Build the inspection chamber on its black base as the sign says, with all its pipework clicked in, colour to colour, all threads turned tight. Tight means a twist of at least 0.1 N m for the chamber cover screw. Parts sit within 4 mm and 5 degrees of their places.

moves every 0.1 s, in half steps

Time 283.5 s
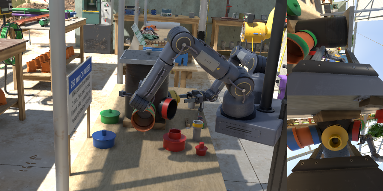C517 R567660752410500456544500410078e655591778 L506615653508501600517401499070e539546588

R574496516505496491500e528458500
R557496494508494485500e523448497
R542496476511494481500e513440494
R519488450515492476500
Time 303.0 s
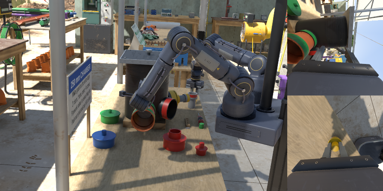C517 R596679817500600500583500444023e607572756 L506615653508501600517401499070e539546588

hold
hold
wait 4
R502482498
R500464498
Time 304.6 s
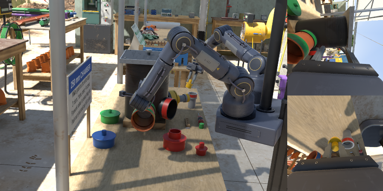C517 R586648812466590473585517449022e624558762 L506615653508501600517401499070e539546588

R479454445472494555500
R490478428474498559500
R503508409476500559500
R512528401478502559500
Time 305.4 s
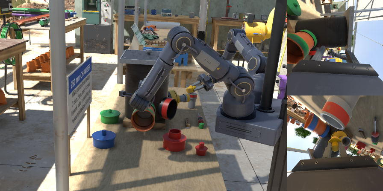C517 R586652778415527455552558438022e646565772 L506615653508501600517401499070e539546588

R519534422486504542500
R515526439489502533500
R506520460493502519500
R498516473497500510500
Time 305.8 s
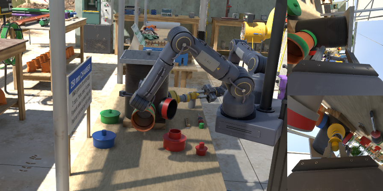C517 R589658765410502456535564431022e651580777 L506615653508501600517401499070e539546588

R496508485499500504500
hold
hold
hold
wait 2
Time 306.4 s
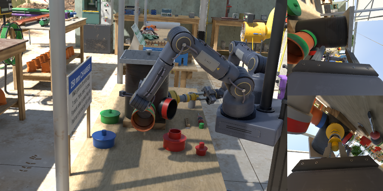C517 R588659763410500456534564431022e651582777 L506615653508501600517401499070e539546588

R495500495500498502500
R487502492
R481502489
R483500490
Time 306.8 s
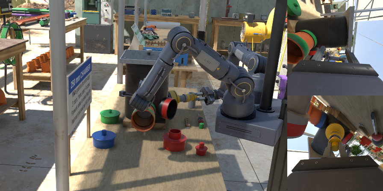C517 R586660762411500455534564431022e649583777 L506615653508501600517401499070e539546588

R485498490
R487498492
R491498495
hold
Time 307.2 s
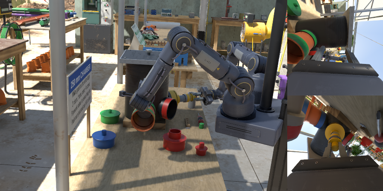C517 R583660761411500455534564431022e648583777 L506615653508501600517401499070e539546588

hold
hold
R489498492
R476498487500500502500
R466498481
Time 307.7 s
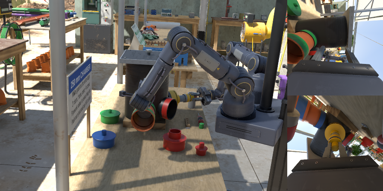C517 R580660759411499455534564431022e647584776 L506615653508501600517401499070e539546588

R468496481
R469494479500498502500
R463494477
R463494477
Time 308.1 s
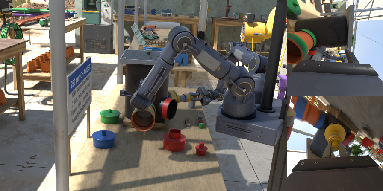C517 R579660759410499456533564431022e646584776 L507614653508501600517402500070e539546588

hold
hold
R476494485
R487496490
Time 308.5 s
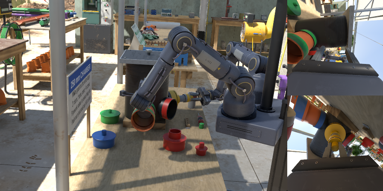C517 R579660759410499456533564431022e646584776 L506615653508501600517401499070e539546588

R499498496500498500500
R506498501
R506498501500498500500
hold
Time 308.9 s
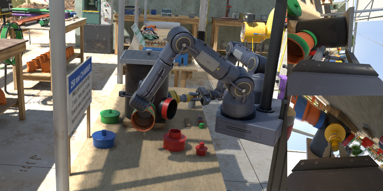C517 R579660759410500456534564431022e646584776 L506615652508501600517401499070e539546588

hold
R504500501500498500520
hold
R506500501
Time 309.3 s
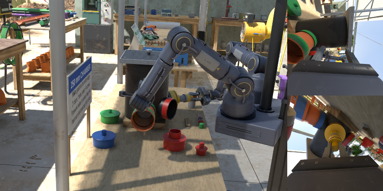C517 R579660759410500455534564431031e646583776 L506615653508501600517401499070e539546588

hold
hold
hold
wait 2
R517498506e502500500
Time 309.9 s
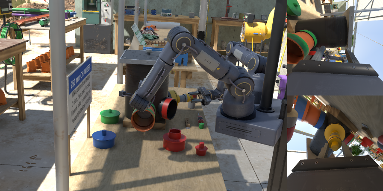C517 R580660759411500455534564431042e647584776 L506615653508501600517401499070e539546588

R534498515e510498501
R545492522500502498500
R547482525503502496500
R541460524506504489500
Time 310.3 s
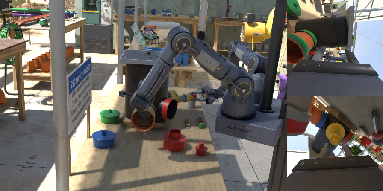C517 R588658763410501456535564431042e650581777 L506615653508501600517401499070e539546588

R533440523511506481500
R531418525513508476500
R535406525514508472500
R539402528516510470500
